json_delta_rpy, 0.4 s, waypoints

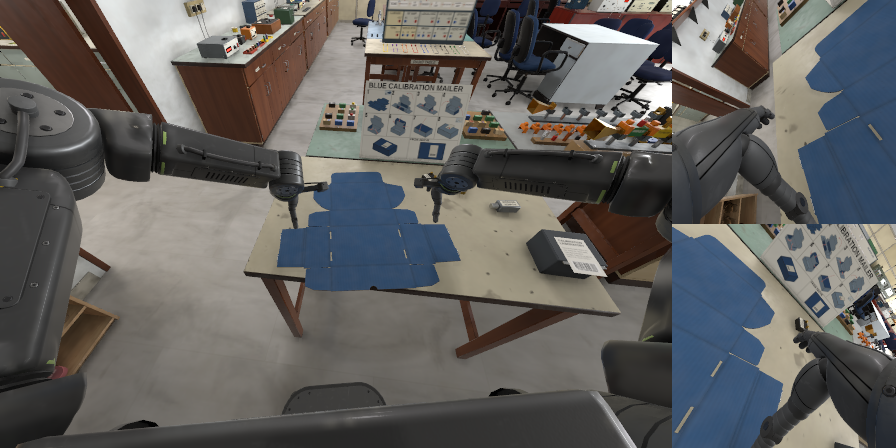R 557 -309 133, -14 -5 -99, 96 -27 -12, 81, tips 13 -31 89, 18 110 90, 3 111 91, -11 111 88, -26 105 70. L 563 88 133, -14 6 -99, -96 -24 12, 81, tips 12 31 89, 18 -110 90, 3 -111 91, -11 -111 87, -26 -106 69. Base. Head -4 50. Camera 132 -7 591, 64 -4 -77, -7 -100 0

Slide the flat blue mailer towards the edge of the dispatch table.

{"right": {"position": {"x": 0.9, "y": -13.5, "z": -73.6}, "thumb": {"thumb_x": 0.0, "thumb_y": -0.2, "thumb_z": -0.2}, "index": {"index_x": -0.1, "index_y": 0.0, "index_z": 0.0}, "middle": {"middle_x": 0.1, "middle_y": 0.1, "middle_z": -0.1}, "ring": {"ring_x": 0.1, "ring_y": 0.0, "ring_z": -0.1}, "little": {"little_x": -0.1, "little_y": 0.4, "little_z": -0.6}}, "left": {"position": {"x": 2.3, "y": -15.8, "z": -73.7}, "thumb": {"thumb_x": -0.1, "thumb_y": -0.3, "thumb_z": 0.2}, "index": {"index_x": -0.1, "index_y": 0.0, "index_z": -0.3}, "middle": {"middle_x": 0.1, "middle_y": -0.1, "middle_z": -0.1}, "ring": {"ring_x": 0.1, "ring_y": 0.0, "ring_z": 0.0}, "little": {"little_x": 0.1, "little_y": -0.1, "little_z": 0.1}}, "base": {"forward": 0.1, "left": 0.0, "turn_left": 0.0}}
